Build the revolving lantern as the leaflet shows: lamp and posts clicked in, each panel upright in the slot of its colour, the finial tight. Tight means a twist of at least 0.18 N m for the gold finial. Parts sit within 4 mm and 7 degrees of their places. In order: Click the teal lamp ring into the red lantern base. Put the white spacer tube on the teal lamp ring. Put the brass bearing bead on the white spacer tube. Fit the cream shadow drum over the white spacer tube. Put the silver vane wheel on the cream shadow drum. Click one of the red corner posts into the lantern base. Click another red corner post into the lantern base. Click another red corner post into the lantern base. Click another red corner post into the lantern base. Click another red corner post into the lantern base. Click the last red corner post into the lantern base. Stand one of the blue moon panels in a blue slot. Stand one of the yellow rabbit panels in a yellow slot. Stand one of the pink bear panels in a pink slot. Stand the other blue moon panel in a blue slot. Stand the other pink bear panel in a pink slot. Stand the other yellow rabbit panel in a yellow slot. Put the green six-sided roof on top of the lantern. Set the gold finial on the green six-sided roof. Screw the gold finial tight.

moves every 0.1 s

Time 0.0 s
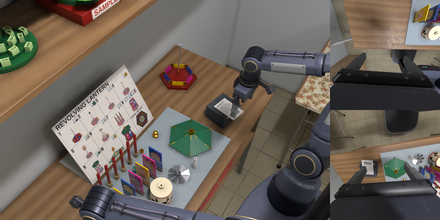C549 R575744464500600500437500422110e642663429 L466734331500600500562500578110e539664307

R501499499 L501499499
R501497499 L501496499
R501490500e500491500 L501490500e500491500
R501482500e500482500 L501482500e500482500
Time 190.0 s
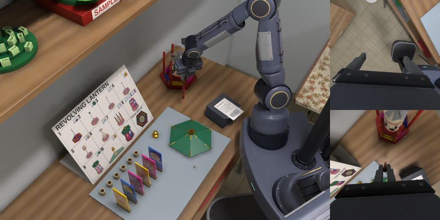C549 R526767528492596526595500531011e582653496 L549723303500600500485500599110e617652340

R534499545501514500500
R534499544501513500500
R534500545500513500500
R533499546500514500500
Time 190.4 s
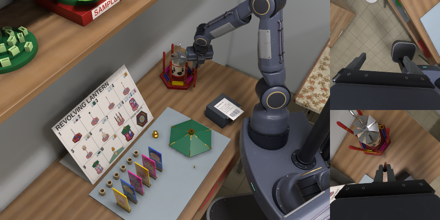C549 R541767548497596527599500511011e586654499 L549723303500600500485500599110e617652340

R530499547500514500500
R526500549501513500500
R518500550501511500500
R507500551500510500500
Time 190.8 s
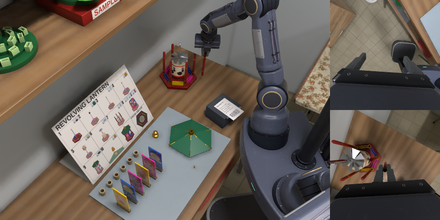C549 R551767569502596527600500492011e580657504 L549723303500600500485500599110e617652340

R496501546500507500500e471520518
R487501534
R480501530
R475502533
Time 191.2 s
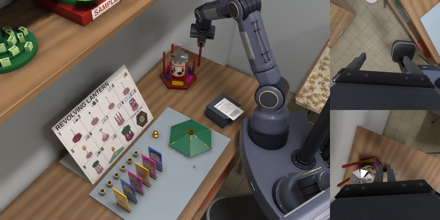C549 R546767586504596527599500485011e569666511 L549723303500600500485500599110e617653340

R475504532
R482505526
R489504517
hold
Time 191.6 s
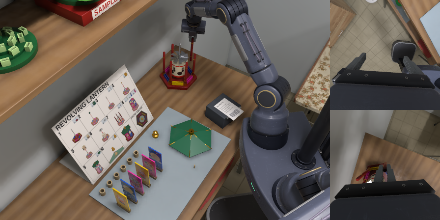C549 R538770597504596527599500485011e562675519 L549723303500600500485500599110e617653340

hold
hold
hold
hold
R500499499
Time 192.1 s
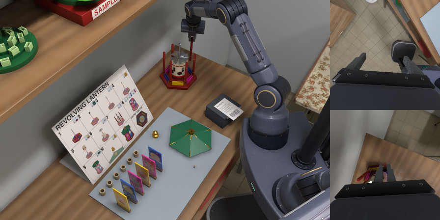C549 R537770597504596527599500485011e562675519 L549723303500600500485500599110e617653340

hold
hold
R501499499
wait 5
R496500493
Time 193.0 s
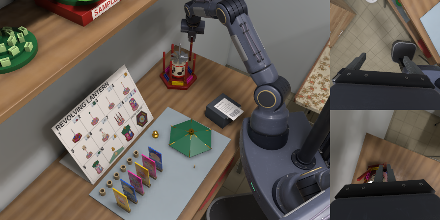C549 R537770597504596527599500485011e562675518 L549723303500600500485500599110e617653340

R491500486
R489500485
R491501487
R495503493
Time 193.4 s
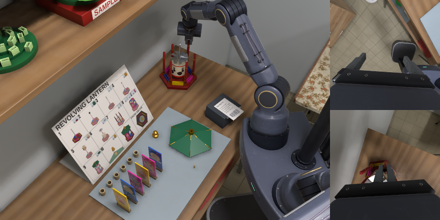C549 R533770591504596527599500486011e561674515 L549723303500600500485500599110e617653340

R499504497
R501508499
R501510499
R501507500
